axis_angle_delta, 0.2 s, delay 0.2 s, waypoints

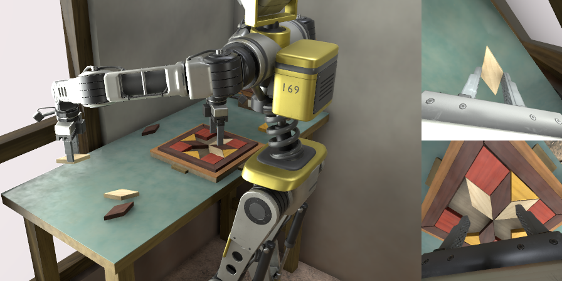R 267 -108 65, 0 0 -100, -73 69 0, 86. L 559 258 71, 1 0 -100, 49 -87 0, 38. Base. Camera -510 1144 782, 48 -75 -45, -84 -54 1

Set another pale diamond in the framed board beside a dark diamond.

right position: 3.6 -0.2 0.1; rotation: 0.06 -0.02 1.00 8.5; gripper: 9.2
left position: -3.3 -4.1 0.7; rotation: 0.22 0.16 -0.96 1.4; gripper: 2.8
base: 0.0 0.0 0.0
